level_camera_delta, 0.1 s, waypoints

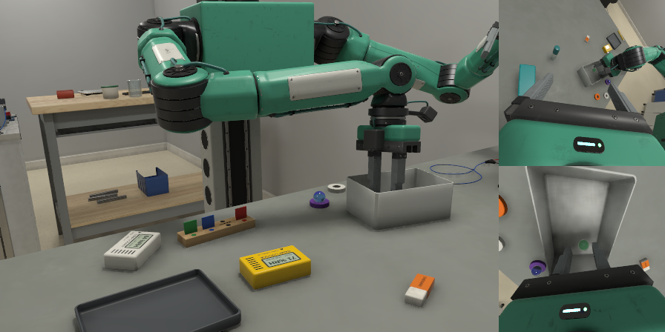R 242 258 742, -5 98 -17, 51 -13 -85, 40. L 526 40 852, -54 59 -60, -84 -39 38, 110. Camera 312, -1 26 97, 100 4 0

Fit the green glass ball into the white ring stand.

R500501500500500500500 L500500500500500500500
